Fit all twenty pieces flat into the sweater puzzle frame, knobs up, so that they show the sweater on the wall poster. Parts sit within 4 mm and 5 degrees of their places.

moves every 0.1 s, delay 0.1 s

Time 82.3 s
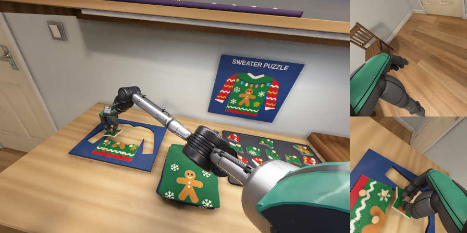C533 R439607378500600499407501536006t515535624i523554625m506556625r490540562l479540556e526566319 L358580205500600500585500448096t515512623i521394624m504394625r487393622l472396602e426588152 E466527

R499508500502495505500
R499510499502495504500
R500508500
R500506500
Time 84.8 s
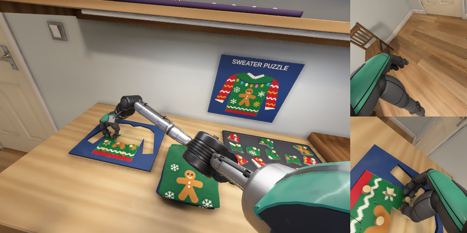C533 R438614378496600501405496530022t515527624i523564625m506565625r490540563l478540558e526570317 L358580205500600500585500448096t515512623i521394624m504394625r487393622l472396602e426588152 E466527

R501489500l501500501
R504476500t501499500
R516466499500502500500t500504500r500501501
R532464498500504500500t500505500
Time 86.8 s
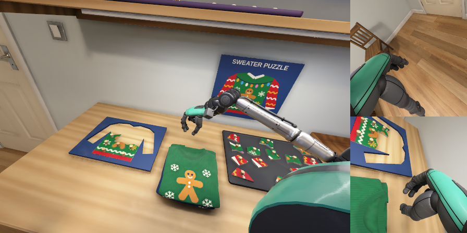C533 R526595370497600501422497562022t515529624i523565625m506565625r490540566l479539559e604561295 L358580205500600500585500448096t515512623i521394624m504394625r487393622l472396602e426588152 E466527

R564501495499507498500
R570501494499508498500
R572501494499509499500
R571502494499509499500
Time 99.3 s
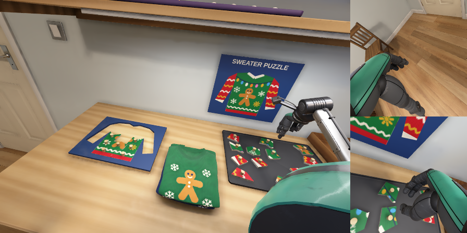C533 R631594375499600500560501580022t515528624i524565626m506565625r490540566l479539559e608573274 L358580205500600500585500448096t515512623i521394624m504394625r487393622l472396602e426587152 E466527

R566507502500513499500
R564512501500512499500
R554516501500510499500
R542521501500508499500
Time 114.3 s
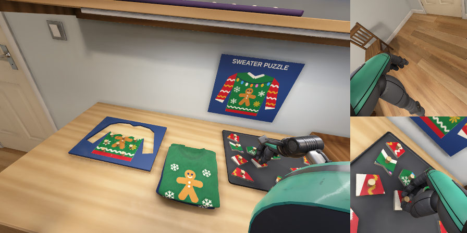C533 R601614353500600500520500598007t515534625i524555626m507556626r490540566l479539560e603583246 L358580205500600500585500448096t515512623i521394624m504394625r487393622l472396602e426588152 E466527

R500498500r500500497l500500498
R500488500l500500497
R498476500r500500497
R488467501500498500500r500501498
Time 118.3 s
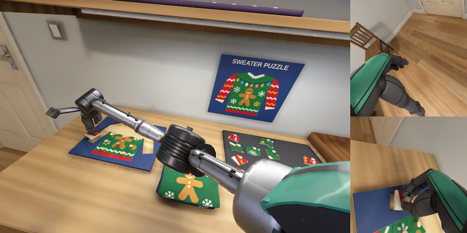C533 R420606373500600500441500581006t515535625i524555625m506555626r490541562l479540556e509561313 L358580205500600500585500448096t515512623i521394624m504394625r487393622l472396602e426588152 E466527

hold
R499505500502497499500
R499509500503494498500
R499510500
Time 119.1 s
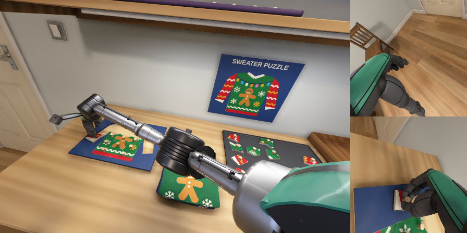C533 R420611373502600503437499577006t515535625i524555625m506555626r490541562l479540556e508563312 L358580205500600500585500448096t515512623i521394624m504394625r487393622l472396602e426588152 E466527

R500504500
R500504500
R500504500
R500503499
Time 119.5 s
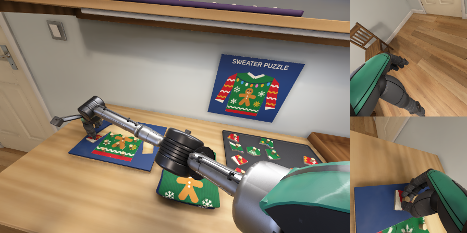C533 R419613373502600503437499577006t515535625i524555625m506555626r490541562l479540556e508563311 L358580205500600500585500448096t515512623i521394624m504394625r487393622l472396602e426588152 E466527

R500502499
R501501499
hold
hold
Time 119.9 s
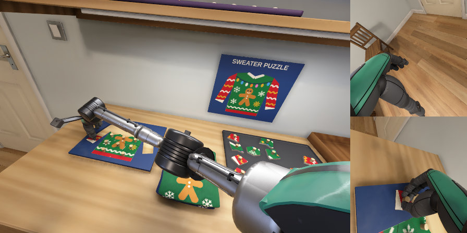C533 R419614373501600503437499577005t515535625i524555625m506555626r490541562l479540556e508564311 L358580205500600500585500448096t515512623i521394624m504394625r487393622l472396602e426588152 E466527

hold
R500501500t500502499m500498499
Rt500499500i500499500m500499500
Ri500501500m500501500
Rt500498500i500502500m500502500
Rt500497500i500503500m500503500
Rt500496500i500504500m500503500
Rt500491500i500508500m500509500r500500502l500499501
Rt500491500l500500502
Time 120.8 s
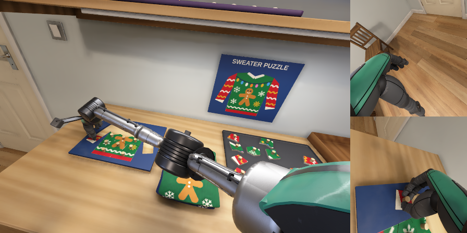C533 R419614373502600503437499577010t515534624i524558625m506558626r490541562l479540556e508564311 L358580205500600500585500448096t515512623i521394624m504394625r487393622l472396602e426588152 E466527

Rt500491500r500500502l500500502
Rt500493500r500500502l500500502
R501494500
R501482500t500500501m500499500r500499502
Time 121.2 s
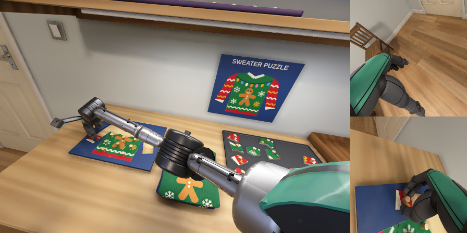C533 R419614373502600503437499577025t515526624i524565625m506566626r490541564l479540558e508564311 L358580205500600500585500448096t515512623i521394624m504394625r487393622l472396602e426588152 E466527

R506468500t500505500i500499500m500498499r500499500
R516458499500502500500r500500498l500500499
R533457499500506500500t500503500i500501500m501500500r500500501l500499501
R550464498500509501500t500503500i500499500m500499500r500501500l501500500e547509519
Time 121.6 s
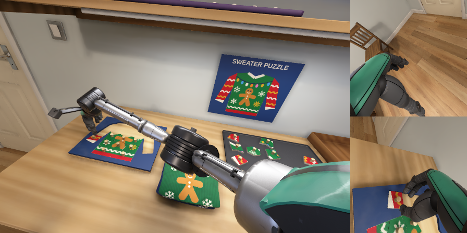C533 R423602373501600503438499578022t515527624i524564625m506564625r490540565l478540559e513563314 L358580205500600500585500448096t515512623i521394624m504394625r487393622l472396602e427588152 E466527

R563475497499511501500t500500501i500501500m500501500r500500502l501500501e556512516
R569485496499511500500e558513510
R570492496498511500500t500499500m500501500e558512505
R571497496498512500500
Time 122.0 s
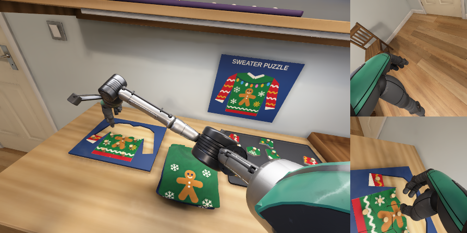C533 R447590371500600503450497586022t515528625i524565625m506565625r490540566l479539559e535568320 L358580205500600500585500448096t515512623i521394624m504394625r487393622l472396602e426588152 E466527

R571499496498512499500
R571500497498512499500
R571501497498512500500
R571501496499512500500
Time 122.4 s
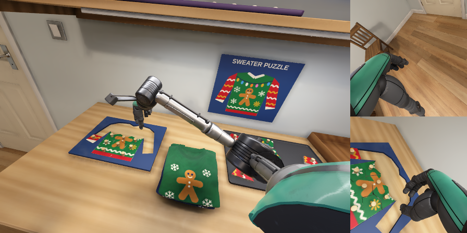C533 R477589369500600502466498594022t515528624i524565625m506565625r490540566l479539560e560571319 L358580205500600500585500448096t515512623i521394624m504394625r487393622l472396602e426588152 E466527

R570500496499512500500e561482482
R568500496498512500500e560472480
R562500497498511499500e554465479
R552501497499509499500
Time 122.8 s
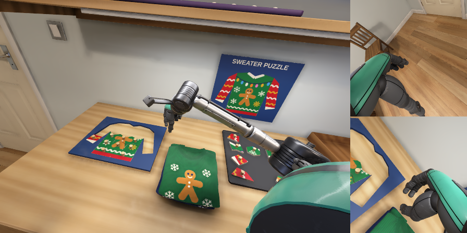C533 R506589367499600501483499598022t515528624i524565625m506565625r490540566l479539560e587564311 L358580205500600500585500448096t515512623i521394624m504394625r487393622l472396602e426588152 E466527

R539500498499507500500
R528500499499505500500
R516499499
R507499499
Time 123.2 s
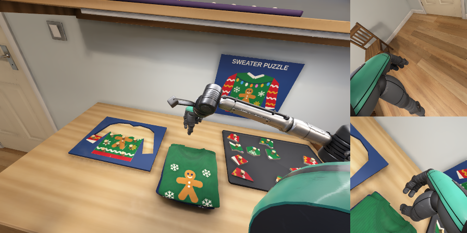C533 R523590366499600500493500600022t515528624i524565625m506565625r490540566l479539560e602546303 L358580205500600500585500448096t515512623i521394624m504394625r487393622l472396602e426588152 E466527

hold
hold
hold
B503503502
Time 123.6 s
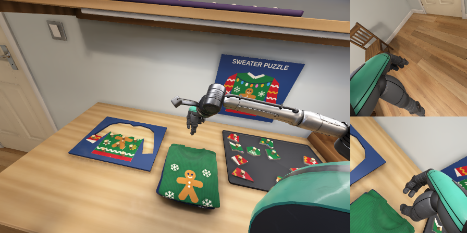C533 R525589366500600500494500600022t515528624i524565625m506565625r490540566l479539560e604540302 L358580205500600500585500448096t515512623i521394624m504394625r487393622l472396602e426588152 E466527

B510511507
B520521515
R495500501 B528530521
B533534524
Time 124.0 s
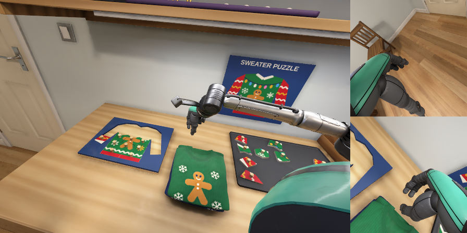C533 R525590366499600500494500600022t515528624i524565625m506565625r490540566l479539560e605540301 L358579205499600500585501448096t515512623i521394624m504394625r487393622l472396602e426588152 E466527

B533535524
B529530521
B520522515
B510511508
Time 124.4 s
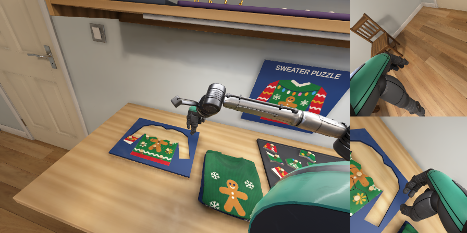C533 R526589366500600500494500600022t515528624i524565625m506565625r490540566l479539560e607540301 L359580205500600500585500448096t515512623i521394624m504394625r487393622l472396602e429588151 E466527

hold
hold
hold
hold
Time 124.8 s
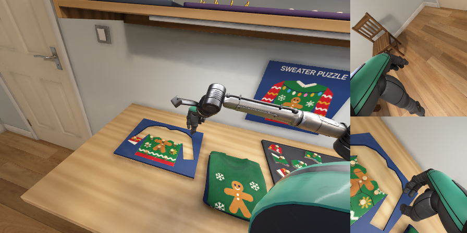C533 R525590366499600500494500600022t515528624i524565625m506565625r490540566l479539560e603540303 L358579205499600500585501448096t515512623i521394624m504394625r487393622l472396602e425588152 E466527

hold
hold
hold
R508500501500499500500e503455496
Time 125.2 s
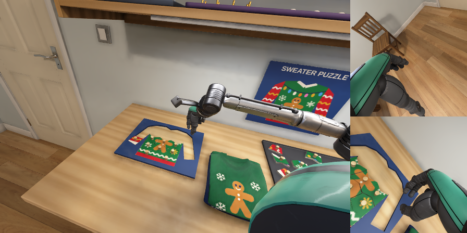C533 R525589366500600500494500600022t515528624i524565625m506565625r490540566l479539560e604540303 L358580205500600500585500448096t515512623i521394624m504394625r487393622l472396602e427588152 E466527

R515500501500497500500
R523499501500496500500
R537499503500495500500
R552500504500494500500
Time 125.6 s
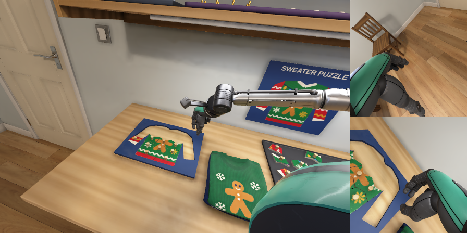C533 R533590367500600500489500599022t515528624i524565625m506565625r490540566l479539560e605518299 L358580205500600500585500448096t515512623i521394624m504394625r487393622l472396602e427588152 E466527

R563500505500492500500
R567500505500491500500
R567499506500492500500
R565498507500492500500e515506475
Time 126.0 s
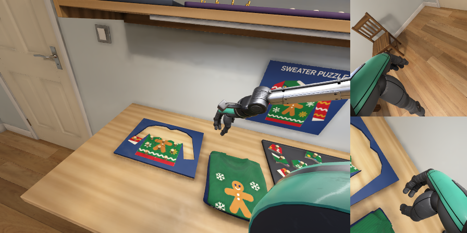C533 R560590368500600500478500598022t515528624i524565625m506565625r490540566l479539560e605500284 L358580205500600500585500448096t515512623i521394624m504394625r487393622l472396602e426588152 E466527

R565499507500492499500e526527474
R566501505500491499500
R568502505500490499500
R567502505500489500500
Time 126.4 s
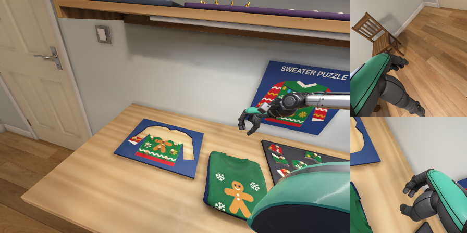C533 R588589371500600500467500594022t515528624i524565625m506565625r490540566l479539560e613508274 L358580205500600500585500448096t515512623i521394624m504394625r487393622l472396602e426588152 E466527

R567503505500490500500
R567506506500490499500
R565513506500491499500
R560520506500492499500
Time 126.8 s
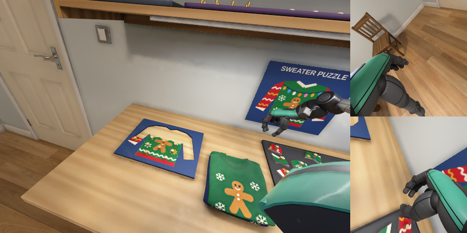C533 R617592373499600500453500588022t515528624i524565625m506565625r490540566l479539560e618523273 L358580205500600500585500448096t515512623i521394624m504394625r487393622l472396602e426588152 E466527

R546526504500494499500
R531529503500496499500
R517526502
R507520501
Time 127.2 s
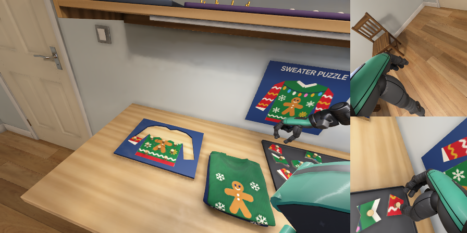C533 R634603374499600500446500584022t515528624i524565625m506565625r490540566l479539560e615533283 L358580205500600500585500448096t515512623i521394624m504394625r487393622l472396602e426588152 E466527

R502511500501500498500
hold
R501500499
hold
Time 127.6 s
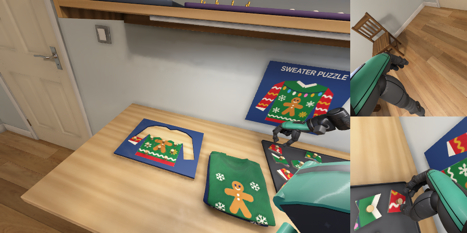C533 R635607374500600500446500584022t515528624i524565625m506565625r490540566l479539560e614535286 L358580205500600500585500448096t515512623i521394624m504394625r487393622l472396602e426588152 E466527

R500501500
R500507499
R500513499e500508502
R500514499e500510503
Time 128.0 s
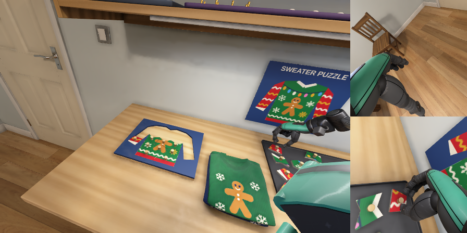C533 R635609374500600500446500584022t515528624i524565625m506565625r490540566l479539560e614535286 L358580205500600500585500448096t515512623i521394624m504394625r487393622l472396602e426588152 E466527

R500511500t500503500i500498500m500498500e499507503
R500509500499500500500i500499500m500499500r500500499e498505503 Le500500500
R500505500t500504500i500499500m500499500r500500498l500500498
Rt500504500i500496500m500496500r499500500l500499500
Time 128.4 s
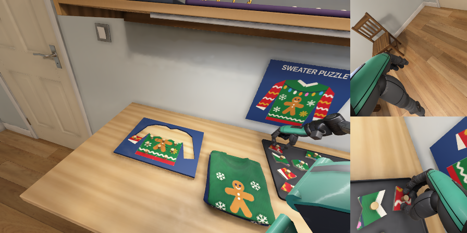C533 R635613374500600500446500584019t515530624i524564625m506564625r490540566l479539560e614538286 L358579205499600500585501448096t515512623i521394624m504394625r487393622l472396602e426588151 E466527

R501501499t500504500r500500501
Rt500504500i500496500m500495500r500500501l500500501
Rt500504500i500495500m500495500
R500500500t500504500i500495500m500495500
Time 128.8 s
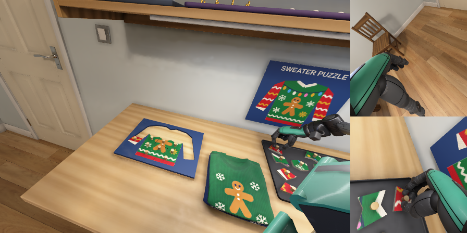C533 R635614374500600499446500584010t515535624i524560625m506559625r490540566l479539560e614538287 L358580205500600500585500448096t515512623i521394624m504394625r487393622l472396602e426588152 E466527

Rt500499500i500495500m500495500
Rt500503499i500499499m500499499
R500498500t500505498r500500498l500500498
R500487500t501507498i499499499m500499499r500500497
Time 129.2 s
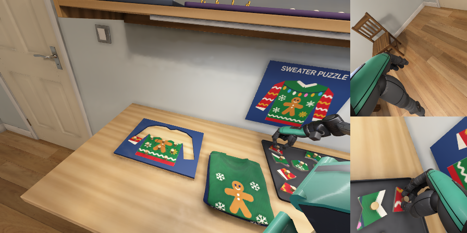C533 R635614374500600499446500584007t515535625i524557625m506556625r490540566l479539560e614538287 L358580205500600500585500448096t515512623i521394624m504394625r487393622l472396602e426588152 E466527

R497475500l500500497
R485466500500504500500i499497500r500501498
R470462501500508500500
R452468503500512500500
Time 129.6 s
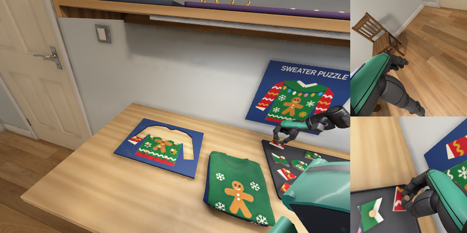C533 R631603374500600500450500586006t515537624i524558626m506557625r490541563l478539557e616535282 L358580205499600500585501448096t515512623i521394624m504394625r487393622l472396602e426588151 E466527

R438478504500516501500
R431487505500518501500
R430493505500518501500
R432498504500516501500
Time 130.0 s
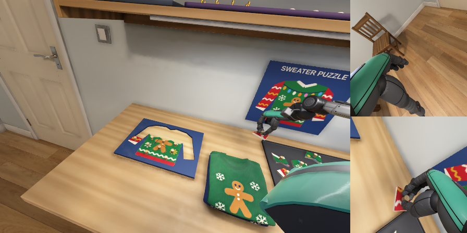C533 R606595376501600500471501596006t515537624i524558626m506557625r490541563l478539556e618524274 L358580205500600500585500448096t515512623i521394624m504394625r487393622l472396602e426588152 E466527

R435500503500516501500
R435500503500517501500
R432500504500517501500
R431500506500518501500t500504500i500497499r500500499l501501499
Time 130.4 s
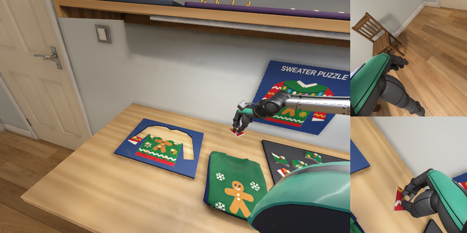C533 R581594378500600499491501600006t515537624i524558626m506557625r490541563l478539556e613516281 L358580205500600500585500448096t515512623i521394624m504394625r487393622l472396602e426588152 E466527

R431499506501519501500
R431499506501519500500
R430499505501519500500
R430499505500519500500
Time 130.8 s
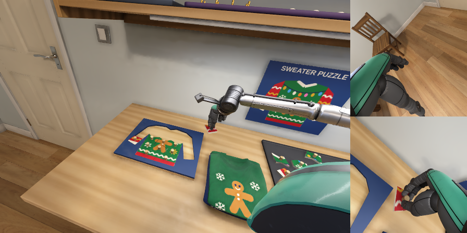C533 R547594381500600500521500598006t515537625i524557626m506556625r490541562l479540555e608531297 L358580205500600500585500448096t515512623i521394624m504394625r487393622l472396602e426588152 E466527

R430500505500518500500e441555546
R430500505500518500500e430543541
R429499505500518500500e422532534
R429501503499518500500e418522526
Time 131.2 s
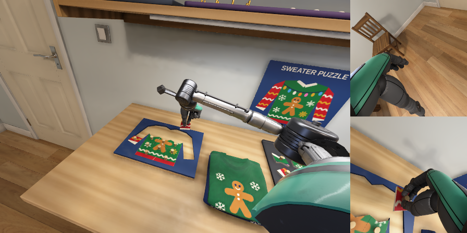C533 R517594383499600501547500588005t515537625i524557626m506556625r490541562l479540555e584554317 L358579205500600500585500448096t515512623i521394624m504394625r487393622l472396602e426588151 E466527

R429503503500517500500e415511518
R431506504500517499500e416504509
R434509504500516499500e416497501
R444515503500514500500e426494493
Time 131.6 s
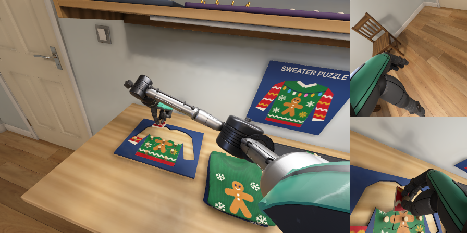C533 R488596385500600500568500573005t515537625i524557626m506556625r490541562l479540555e549560325 L358580205500600500585500448096t515512623i521394624m504394625r487393622l472396602e426587152 E466527

R456518502501511500500e440493488
R473521501501506500500
R488521501501503501500
R497515502
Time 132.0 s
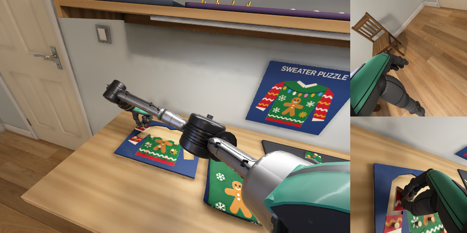C533 R472604386501600500578499563005t515537625i524557626m506556625r490541562l479540555e522557321 L358580205500600500585500448096t515512623i521394624m504394625r487393622l472396602e427588152 E466527

hold
hold
hold
R500501497501499499500
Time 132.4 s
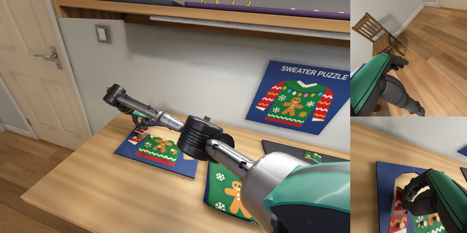C533 R471606386500600501578500562005t515537625i524557626m506556625r490541562l479540555e521558320 L358580205500600500585500448096t515512623i521394624m504394625r487393622l472396602e426588152 E466527

R501502495502498498500
R501504495
R500505496501499499500
R500506498
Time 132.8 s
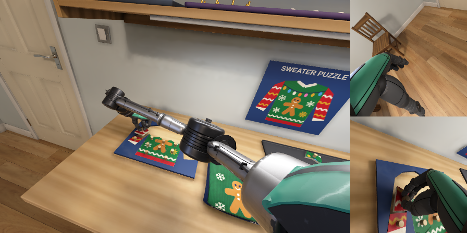C533 R471608385502600503577497564005t515537625i524557626m506556625r490541562l479540555e522560320 L358580205500600500585500448096t515512623i521394624m504394625r487393622l472396602e426588152 E466527

R500506499
R500506500
R500505500
R500504500
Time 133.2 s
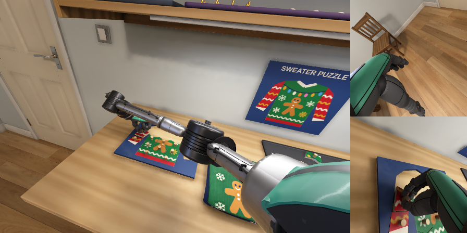C533 R471610384502600503577496564005t515537625i524557626m506556625r490541562l479540555e522561320 L358580205500600500585500448096t515512623i521394624m504394625r487393622l472396602e426588152 E466527

R500503500
R500504500
R500504499
R500503499
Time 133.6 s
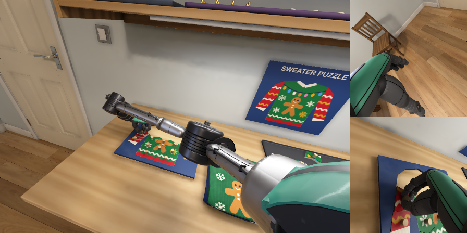C533 R471612385502600503577496564005t515537625i524557626m506556625r490541562l479540555e522562319 L358580205500600500585500448096t515512623i521394624m504394625r487393622l472396602e426588152 E466527

R500503498i499497499m500500501
hold
hold
hold
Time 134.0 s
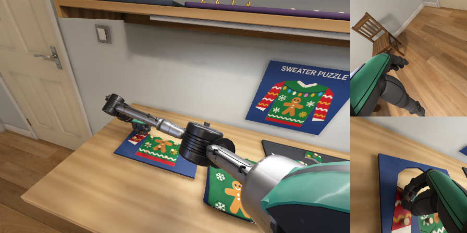C533 R471613384502600503577496564005t515537625i524557626m506556626r490541562l479540555e522562319 L358580205500600500585500448096t515512623i521394624m504394625r487393622l472396602e426588152 E466527

R500500500
R500501500t501503499
Rt500501500i500499500
R500500499t500499500i500501500m500501500
Rt500498500i500502500m500502500
Rt500497500i500502500m500503500
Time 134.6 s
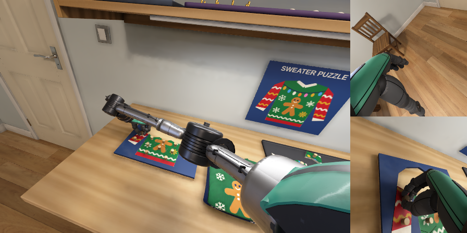C533 R471613384502600503577496564006t515537625i524558626m506556626r490541562l479540555e522562319 L358580205500600500585500448096t515512623i521394624m504394625r487393622l472396602e426588152 E466527

Rt500497500i500502500m500503500
Rt500493500i500505500m500506500r500500501l500500501
Rt500490500i500506500m500507500r500500502l500500502
Rt500490500i500504500
Rr500500502l500500502
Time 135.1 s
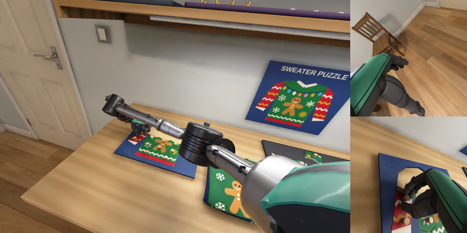C533 R471613384502600503577496564017t515531625i524564626m506563626r490541563l479540556e522563319 L358580205500600500585500448096t515512623i521394624m504394625r487393622l472396602e426588152 E466527

Rt500496499r500500502
Rm500500499
R500498500t500499500r500499501l500499501
R501488500t500503501r500499501
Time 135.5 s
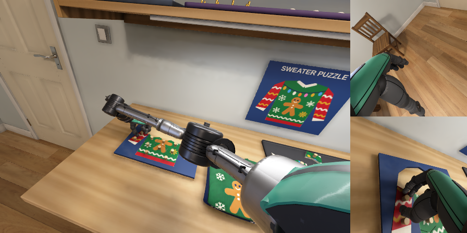C533 R471613384502600503577496564026t515525624i524565626m506566626r490541565l479540558e522563319 L358580205500600500585500448096t515512623i521394624m504394625r487393622l472396602e426588152 E466527

R503476500
R515468498500501500500t500504500l500500501
R531465495e535495513
R548470493500502500500e555489516
